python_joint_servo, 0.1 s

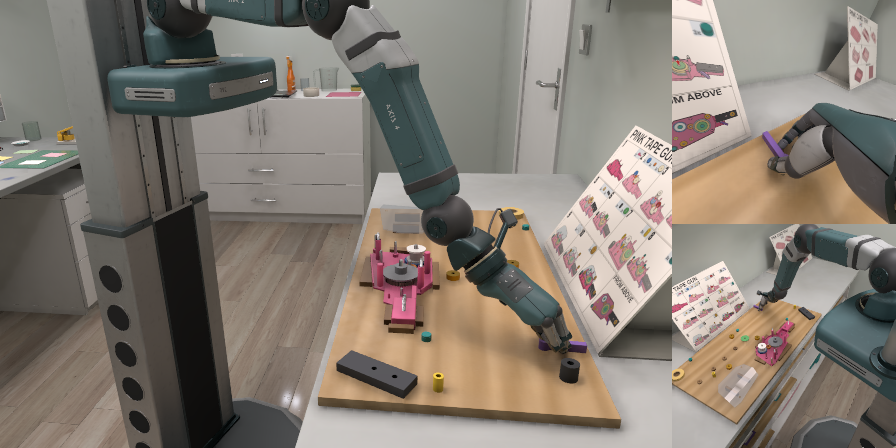R joints 10 86 68 -21 44, 746 -82 31, 35 37 -86, 72 -69 0, 8, tips 16 31 125, 15 64 125, 6 43 74. Torso joints 836. Base. Camera 771 -843 493, -41 84 -36, 90 43 -3
arm.servo_j([0.168, 1.500, 1.189, -0.359, 0.773])
arm.gripper.move(0.008)
arm.move_thumb(0.016, 0.031, 0.125)
arm.move_index(0.015, 0.064, 0.125)
arm.move_middle(0.006, 0.043, 0.074)
torso.move(0.836)
base.move(0.000, 0.000, 0.000)

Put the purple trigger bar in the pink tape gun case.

arm.servo_j([0.168, 1.502, 1.187, -0.360, 0.774])
arm.gripper.move(0.001)
arm.move_thumb(0.015, 0.036, 0.124)
arm.move_index(0.016, 0.059, 0.125)
arm.move_middle(0.006, 0.044, 0.074)
